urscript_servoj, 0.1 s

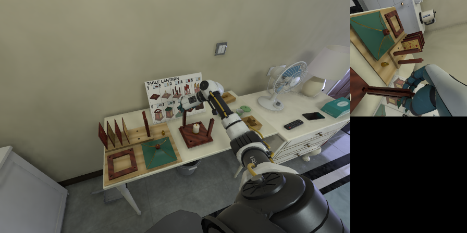R joints 28 44 76 76 -74 -96, 558 -464 201, 54 -14 -83, 26 96 1, 13, tips 15 33 124, 23 61 125, 6 62 125, -9 40 62, -19 37 57. Torso joints 445. Base. Head -34 43. Camera 60 -53 752, 60 -41 -69, -57 -82 0
servoj([0.4847, 0.7724, 1.3214, 1.3299, -1.2889, -1.6828])
rq_move(220)
set_thumb([0.015, 0.033, 0.124])
set_index([0.023, 0.061, 0.125])
set_middle([0.006, 0.062, 0.125])
set_ring([-0.009, 0.040, 0.062])
set_little([-0.019, 0.037, 0.057])
set_torso([0.445])
set_base([0.000, 0.000, 0.0000])
set_head([-0.6019, 0.7542])

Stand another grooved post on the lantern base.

servoj([0.4820, 0.7697, 1.3211, 1.3278, -1.2858, -1.6844])
rq_move(254)
set_thumb([0.016, 0.045, 0.120])
set_index([0.022, 0.054, 0.123])
set_middle([0.006, 0.056, 0.123])
set_ring([-0.010, 0.040, 0.062])
set_base([0.000, 0.000, 0.0005])
